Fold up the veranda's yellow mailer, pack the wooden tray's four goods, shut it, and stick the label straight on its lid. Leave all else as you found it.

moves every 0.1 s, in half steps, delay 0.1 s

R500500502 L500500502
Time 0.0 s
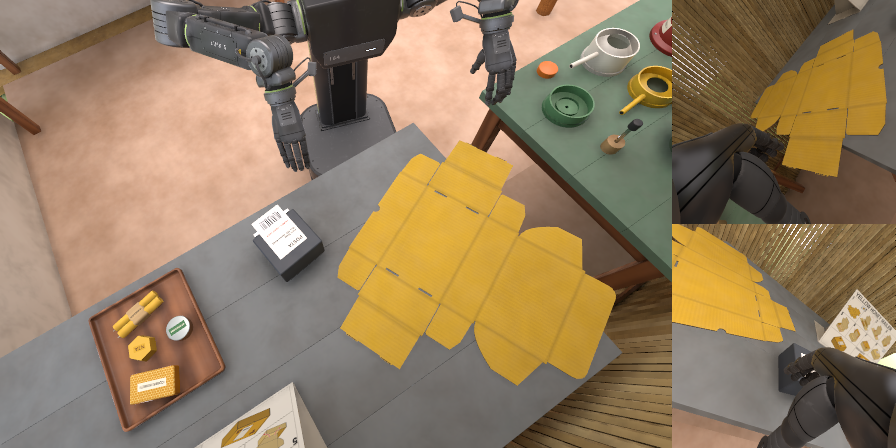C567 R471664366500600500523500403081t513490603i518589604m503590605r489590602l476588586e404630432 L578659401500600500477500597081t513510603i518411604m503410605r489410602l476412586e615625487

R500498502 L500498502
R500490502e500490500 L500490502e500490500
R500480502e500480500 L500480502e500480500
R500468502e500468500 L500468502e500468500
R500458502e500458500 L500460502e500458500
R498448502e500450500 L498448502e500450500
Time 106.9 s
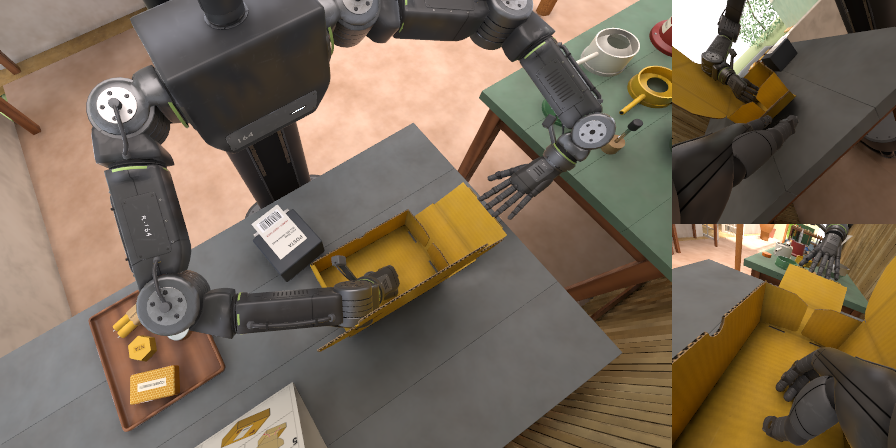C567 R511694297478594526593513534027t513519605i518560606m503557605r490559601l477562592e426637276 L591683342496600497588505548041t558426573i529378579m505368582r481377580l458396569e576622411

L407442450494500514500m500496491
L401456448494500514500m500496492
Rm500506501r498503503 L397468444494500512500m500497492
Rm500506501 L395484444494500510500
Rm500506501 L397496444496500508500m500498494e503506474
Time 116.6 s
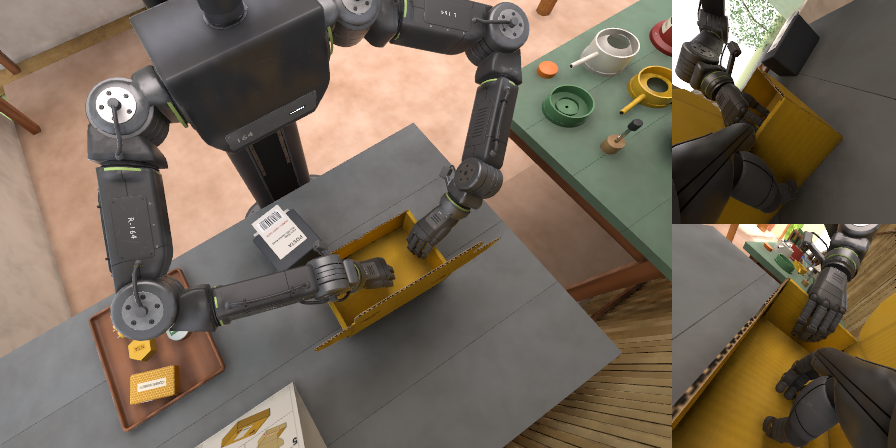C567 R509695298501600500595499533028t513518604i518558605m503560605r489560602l477562592e417636274 L540692316502597478588509547016t512468603i518440604m503439604r489440602l477438592e575628403

Lt501511502m500501501
R496476498t499494501i500506500 L496494498t501510501
R496418498 L492484496
R498366500t500501500i500501500e495430476 L490442496t500503500
R496344502i500499500m500502499r500503500l499502500e497420476 L492390498i500499500r500499500
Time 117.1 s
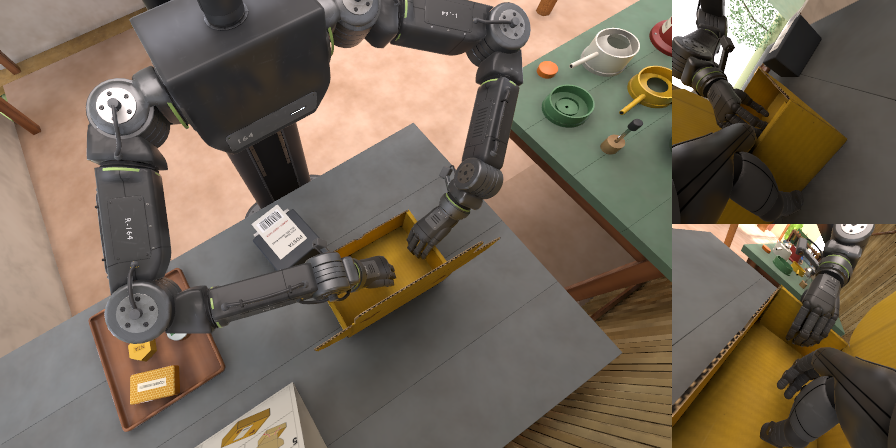C567 R509687297500600500595500532037t512513605i518564605m503561606r489560602l477562592e416634273 L540691315502597478588509547026t512480604i518441605m503440605r489440602l477438592e575628403

R482372498500504500500e484432482 L498370502t500502500m500499500
R460420489502510500500t501502500i500499500r500502500e458456489 L506384506500500502500
R422464476502522500500t500496500i500505500m500506500r500506500l500505500 L526418513502496506500t501503500i500497500m500497500r500498500l500497500
R387484462500534500500t500499500i500502500m500502500r500502500l500502500 L550450523504490512500t501501500i500499500m500499500r500499500l500499500
R359494453500542500500t500495500i500505500m500505500r500505500l500505500 L583472540506482518500t500506500i500494500m500494500r500494500l500494500
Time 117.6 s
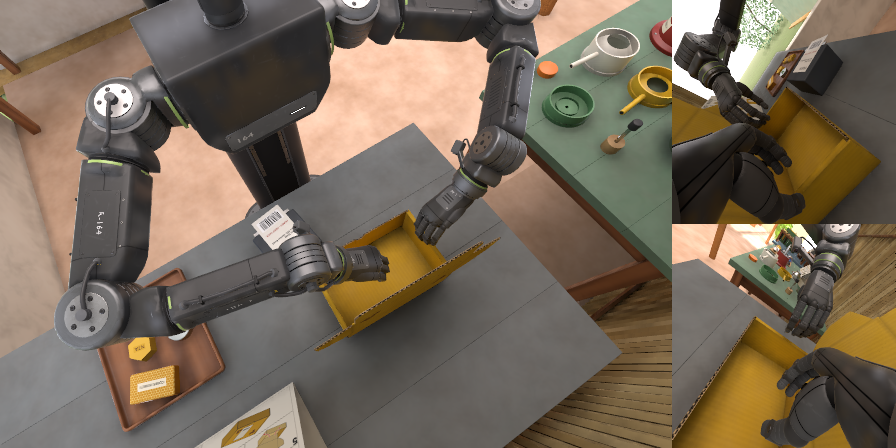C567 R501667295501600500597499524038t512514605i518565606m503565605r489565602l477566592e409621269 L542668316501598478587510548031t512482604i518439605m503439605r489438602l477436592e577620406

R343496445500548502500t500498500 L615484555505476524500t500502500i500497500m500497500r500497500l500497500
R339500440502548502500t500495500i500505500m500505500r500505500l500505500 L639492567507472530500t500506500i500494500m500494500r500494500l500494500
R343502435500548502500t500494500i500505500m500505500r500505500l500505500 L652496573507470532500t500508500i500493500m500493500r500493500l500495500
R354510421500548502500l500504500 L625498561507476526500
R362518405500548502500 L575500538i500496500l500498500
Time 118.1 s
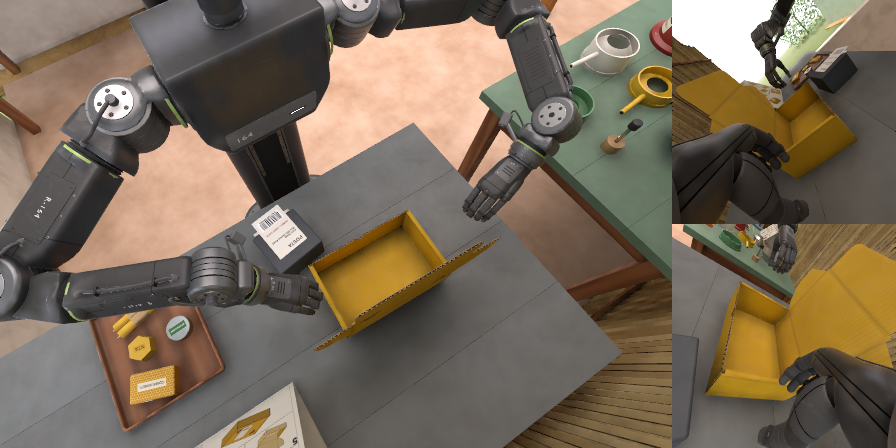C567 R468666282501600500599499489051t512508605i518571606m503571605r489571602l477573592e374618278 L568664329485597481573524564047t512490604i518431605m503430605r489430602l477429592e575616419

R368526389500546502500 L530502515502494506500l500498500
R375532377500544502500
R377536375500534502500
R379538377500524502500
R377538379
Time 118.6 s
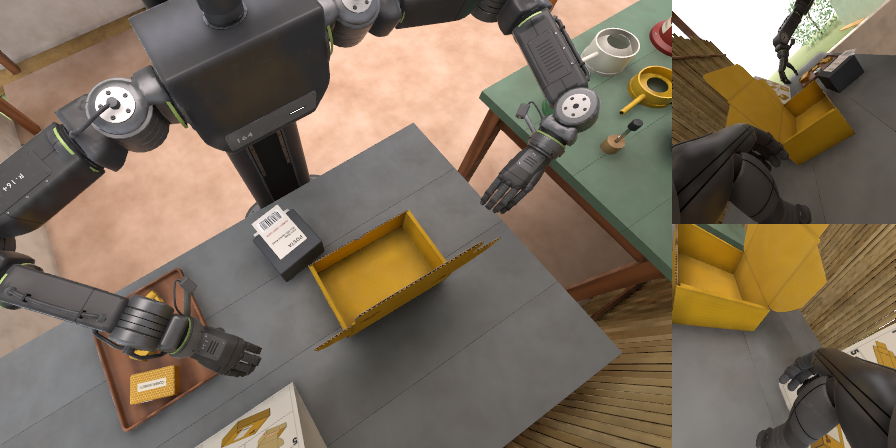C567 R441672257500600501591500459053t512506605i518572606m503572605r489573602l477574592e354612293 L574664332481596482569526567053t512493604i518428605m503428605r489428602l477426592e574615421

R375540381
R398532408
R439520447
hold
hold
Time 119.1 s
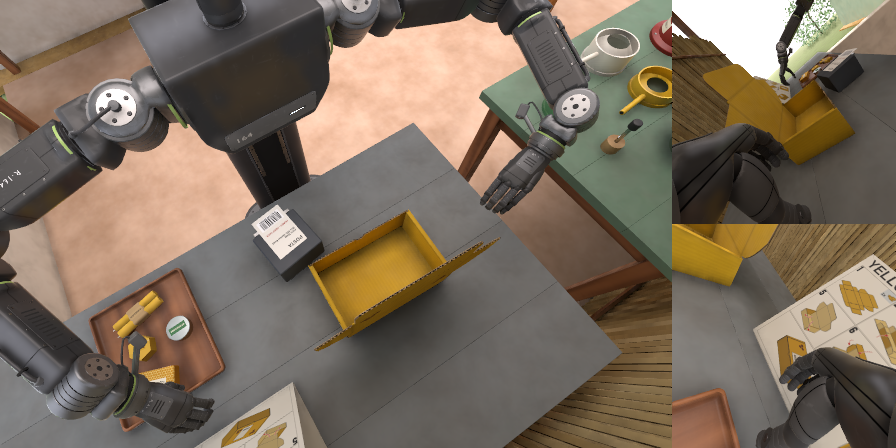C567 R420678237500600501590500456054t512506605i518572606m503572605r489573602l477574592e351611297 L574664332481597482569526567053t512493604i518428605m503428605r489428602l477426592e574615421

hold
R500502502498500500500
hold
B499500498
B494503489
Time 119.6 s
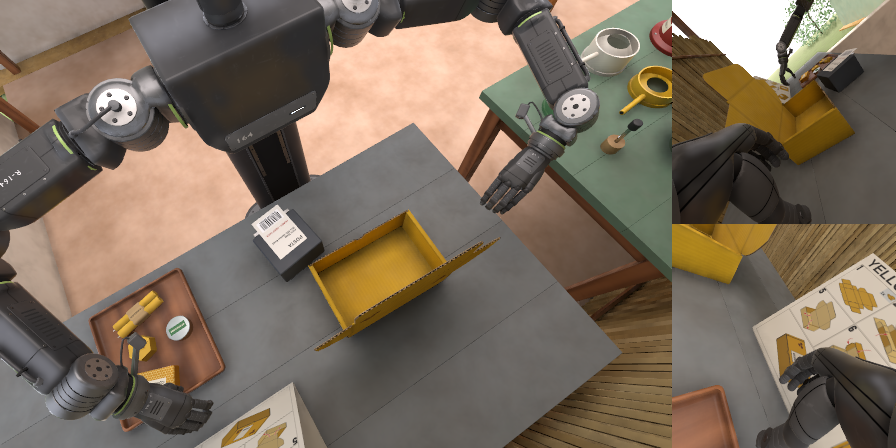C567 R420679237500600500590500456054t512506605i518572606m503572605r489573602l477574592e351611297 L574664332481597482569526567053t512493604i518428605m503428605r489428602l477426592e574615421

R498500502 B485508473
B476513456
B470517444
B466519438
B466520437
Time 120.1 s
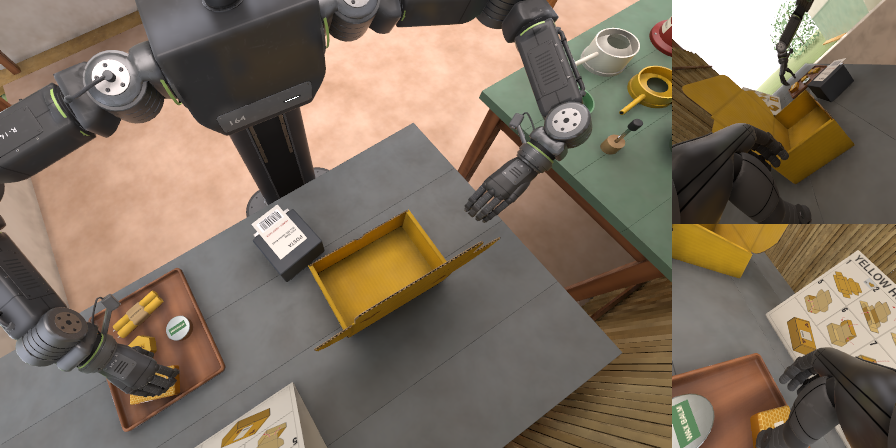C567 R398678255500600500583500444054t512506605i518572606m503572605r489573602l477574592e340611320 L565664327479597485578526556053t512493604i518428605m503428605r489428602l477426592e577615416

B469518441
B475514452
B482509467
B492505485
hold
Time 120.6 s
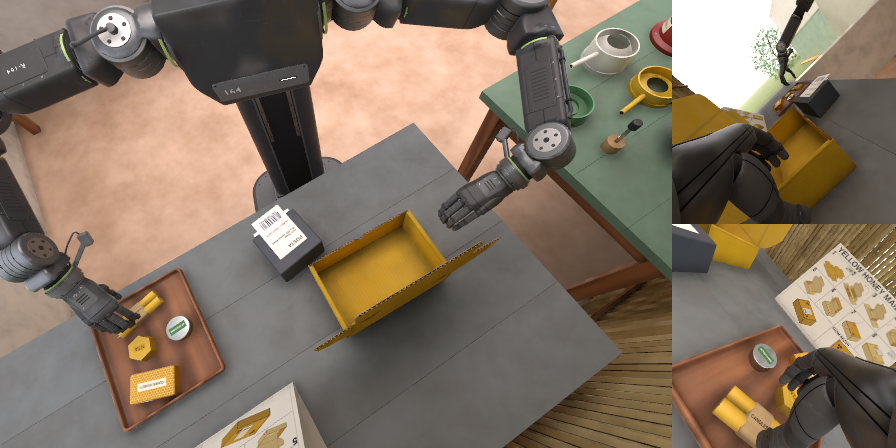C567 R376678282500600499571500430054t512506605i518572606m503572605r489573602l477574592e330611359 L553664323476597489587526542053t512493604i518428605m503428605r489428602l477426592e581615407

hold
hold
hold
hold
hold
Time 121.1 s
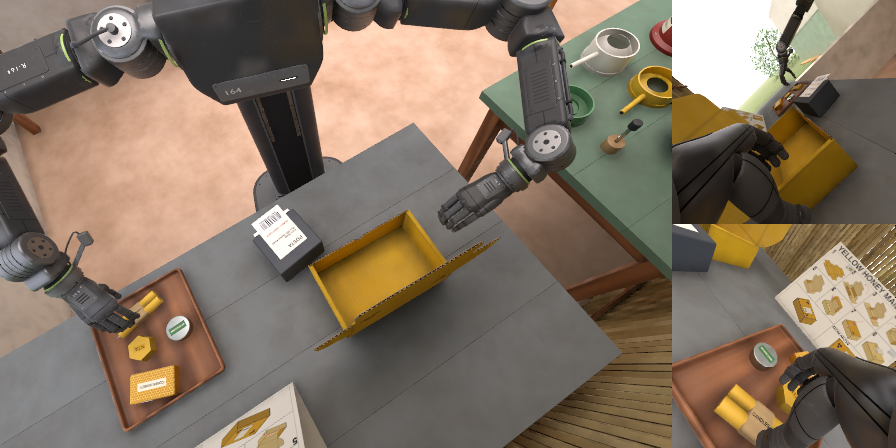C567 R377679281500600500571500430054t512506605i518572606m503572605r489573602l477574592e330611360 L553664323476597489587526542053t512493604i518428605m503428605r489428602l477426592e581615407

R500500500
hold
hold
R494524498t500498500i500503500m500502500r500503500l500501500
R488550496m500503500l500502500
R488564496t500498500l500502499
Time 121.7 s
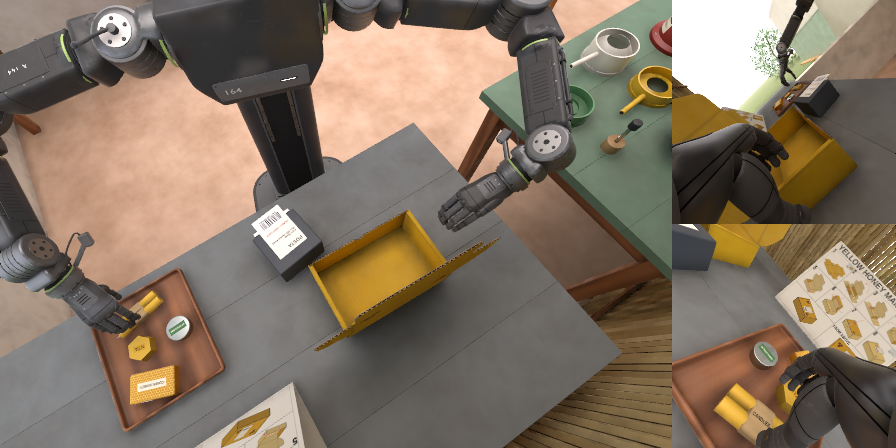C567 R376680281500600500571500430056t512505605i518574606m503573605r489574602l477575592e330611359 L553664323476597489587526542053t512493604i518428605m503428605r489428602l477426592e581615407

R492562498
R496554500
R498546502
R498530502
hold
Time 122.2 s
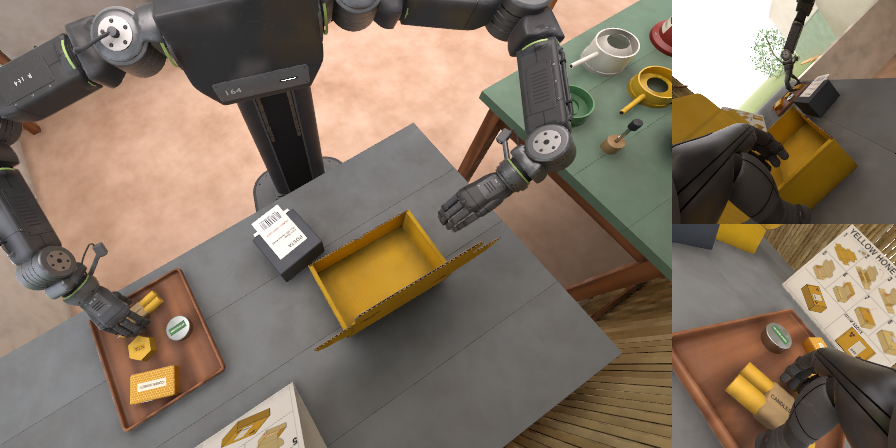C567 R375693280500600500571500430058t512504605i518575606m503575605r489575602l477574592e332615356 L553664323476597489587526542053t512493604i518428605m503428605r489428602l477426592e581615407

hold
R500500502t500501500i500498500m500497500r500497500l500499500
Rt500506500i500493500m500492500r500491500l500493500
Rt500510500i500489500m500488500r500488500l499491499
Rt500510500i500489500m500488500r500488500l499493499
R500500502500498500500t500509500i500489500r500495500l499494499
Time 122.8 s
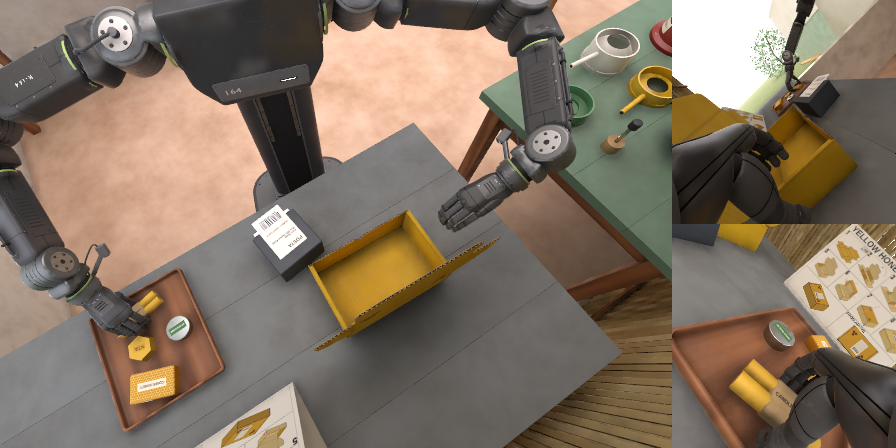C567 R375694280500600500571500430047t512509605i518568606m503568605r489567602l478566593e332616355 L553664323476597489587526542053t512493604i518428605m503428605r489428602l477426592e581615407

Rt500502500i500494500m501500500r500495500
Rt500503499i500498499m500499499r500499500l500496500
Rt501511498i500496499m500497499r501499500
Rt501518496i499493498m500495499r501498499
Rt501518496i499491498
